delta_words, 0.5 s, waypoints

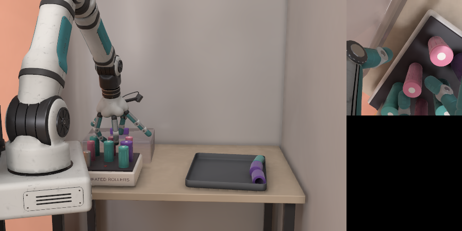R -198 435 1646, 2 98 22, -42 21 -88, 58, tips 0 -37 147, 111 -36 131, 22 30 147, -22 30 147, -108 -35 133. Base. Camera 554, 0 22 98, 100 0 0

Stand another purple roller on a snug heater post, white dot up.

R right 37 up 47 near 13 cw 6 tipright 1t500500500i502499499m500500500r500500500l496498496 B500500500
